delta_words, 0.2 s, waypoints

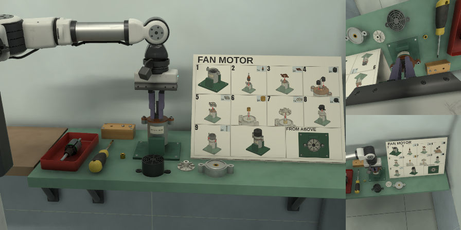R -42 348 965, 0 100 0, -100 0 6, 11. Camera 472, 0 34 94, 100 0 0

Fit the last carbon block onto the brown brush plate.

R down 2 ccw 1 open 13
